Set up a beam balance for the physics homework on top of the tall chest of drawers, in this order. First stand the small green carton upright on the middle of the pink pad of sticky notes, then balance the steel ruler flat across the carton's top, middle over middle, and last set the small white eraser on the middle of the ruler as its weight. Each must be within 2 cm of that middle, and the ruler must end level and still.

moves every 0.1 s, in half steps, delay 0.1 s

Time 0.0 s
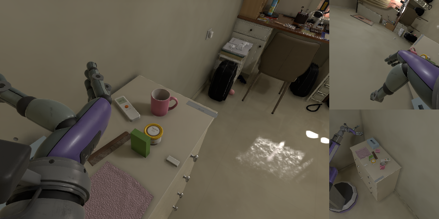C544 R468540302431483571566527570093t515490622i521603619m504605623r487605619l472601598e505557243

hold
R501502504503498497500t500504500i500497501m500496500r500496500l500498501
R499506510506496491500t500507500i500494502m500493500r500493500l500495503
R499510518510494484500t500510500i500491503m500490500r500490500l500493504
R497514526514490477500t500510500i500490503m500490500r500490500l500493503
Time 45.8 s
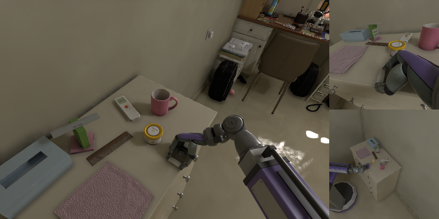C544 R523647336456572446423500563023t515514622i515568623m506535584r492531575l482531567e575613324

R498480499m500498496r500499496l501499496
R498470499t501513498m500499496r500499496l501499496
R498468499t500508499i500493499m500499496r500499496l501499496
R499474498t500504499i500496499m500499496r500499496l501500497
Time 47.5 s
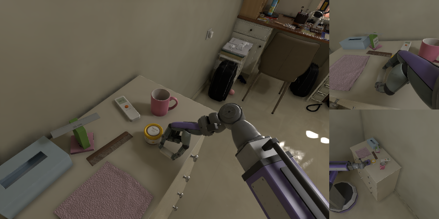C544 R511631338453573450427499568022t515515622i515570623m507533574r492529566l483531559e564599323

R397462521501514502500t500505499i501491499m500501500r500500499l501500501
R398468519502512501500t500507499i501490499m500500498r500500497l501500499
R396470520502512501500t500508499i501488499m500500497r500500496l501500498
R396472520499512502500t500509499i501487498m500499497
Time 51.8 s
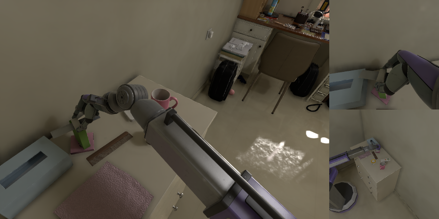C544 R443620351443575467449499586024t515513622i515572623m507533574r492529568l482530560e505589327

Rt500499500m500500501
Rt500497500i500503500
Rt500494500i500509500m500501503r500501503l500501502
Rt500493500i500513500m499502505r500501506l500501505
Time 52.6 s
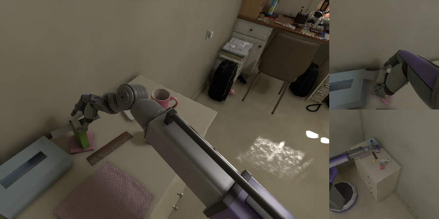C544 R443619351443575467449499586039t515507622i515586623m506535582r491530577l482532568e505588327

R510444503m500501503r500501501
R513430505t500499500i500503500
R518422509t500497500i500504499m500501502
R524414510m500500502
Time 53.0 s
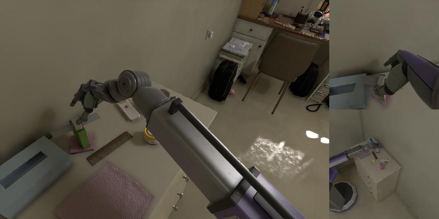C544 R445606353443575467449499586041t515507622i515588622m506536585r491531578l482532570e507577329

R528410513l500500501
R528414513
R524430510
R517446506
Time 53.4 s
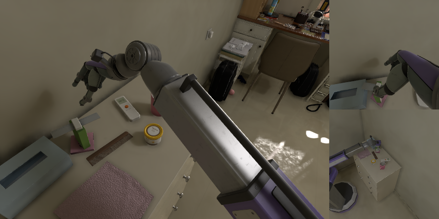C544 R450589356443575467449499586043t515505622i515590622m506536587r491532579l482532570e511563332

R509466504
R506480502
R504490499
hold
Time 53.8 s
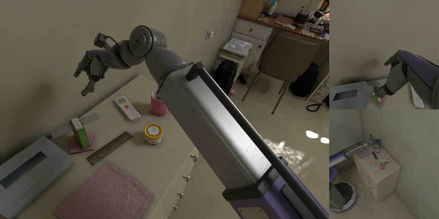C544 R452584356443575467449499586043t515505622i515590622m506536587r491532579l482532570e512558332

hold
hold
hold
hold
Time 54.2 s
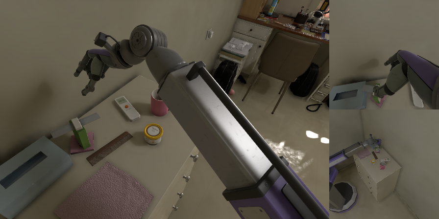C544 R452584356443575467449499586043t515505622i515590622m506536587r491532579l482532570e512558332

hold
hold
hold
hold
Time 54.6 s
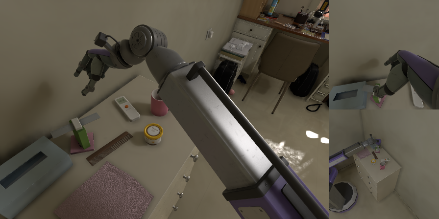C544 R452584356443575467449499586043t515505622i515590622m506536587r491532579l482532570e512558332

done
